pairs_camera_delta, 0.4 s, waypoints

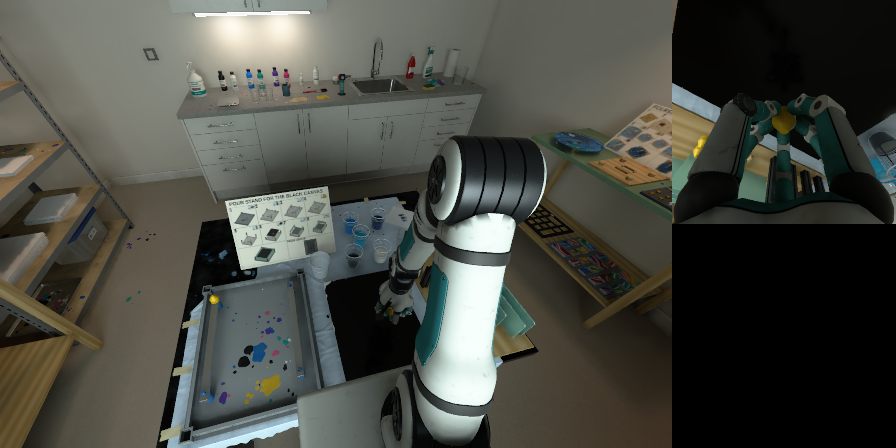R 183 289 850, 1 72 70, 6 -69 72, 22, tips 0 -19 146, 19 -6 146, 11 16 146, -12 15 147, -18 -6 146. Base. Camera 915, 0 -72 -70

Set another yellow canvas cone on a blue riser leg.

position x=-147 y=+13 z=-15 rotation rx=+0.2 ry=-0.4 rz=+0.5 grip=-15 thumb thumb_x=+0 thumb_y=+14 thumb_z=-7 index index_x=-19 index_y=+8 index_z=-12 middle middle_x=-12 middle_y=-16 middle_z=-12 ring ring_x=+15 ring_y=-17 ring_z=-13 little little_x=+20 little_y=+4 little_z=-12
